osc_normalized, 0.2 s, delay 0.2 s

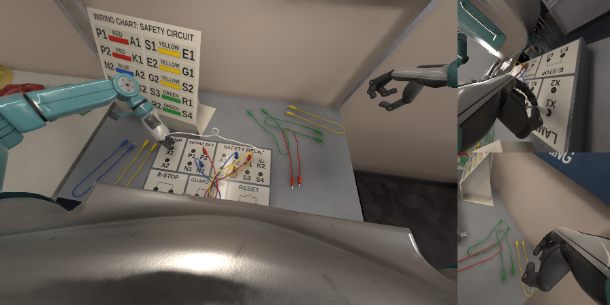R 500 -380 1079, -8 15 -98, 86 50 0, 9, tips 18 30 107, 18 64 107, 6 43 74. L 358 273 915, 6 -11 -99, 64 77 -5, 0, tips 17 -36 106, 21 -53 109, 7 -45 63. Base. Camera 103 8 1426, 44 6 -90, 14 -99 0

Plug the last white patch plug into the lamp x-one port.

[0.000, 0.000, 0.000, 0.000, 0.000, 0.000, 0.81, 0.000, 0.000, 0.000, 0.000, 0.000, 0.000, 0.000, 0.000, 0.000, -0.002, -0.003, -0.001, 0.000, 0.000, 0.000, 1.00, 0.000, 0.000, 0.000, 0.000, 0.000, 0.000, 0.000, 0.000, 0.000, 0.000, 0.000, 0.000]
